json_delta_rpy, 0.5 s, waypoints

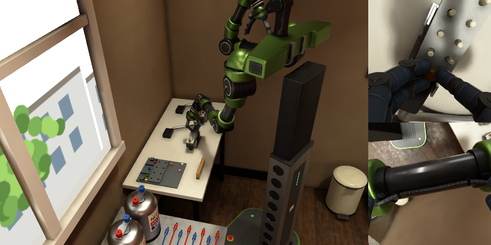R 276 -197 1626, 0 0 -100, 100 0 0, 126, tips 0 -75 146, 12 74 147, -12 74 147. L 579 24 953, -3 -2 -100, 64 77 -4, 4, tips 0 15 145, 12 -6 145, -12 -6 146. Base. Camera -663 1274 2261, 60 -56 -58, -71 -70 -5

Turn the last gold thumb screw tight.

{"right": {"position": {"x": -0.4, "y": -0.3, "z": 0.0}, "rotation": {"roll": 0.0, "pitch": -0.1, "yaw": 0.0}}, "left": {"position": {"x": 0.0, "y": 0.1, "z": 1.1}, "rotation": {"roll": 0.3, "pitch": -1.0, "yaw": -21.0}, "grip": 0.00, "thumb": {"thumb_x": 0.0, "thumb_y": -8.5, "thumb_z": -3.0}, "index": {"index_x": 0.0, "index_y": 4.0, "index_z": -1.8}, "middle": {"middle_x": 0.0, "middle_y": 4.9, "middle_z": -2.1}}, "base": {"forward": 0.1, "left": 0.1, "turn_left": 0.0}}
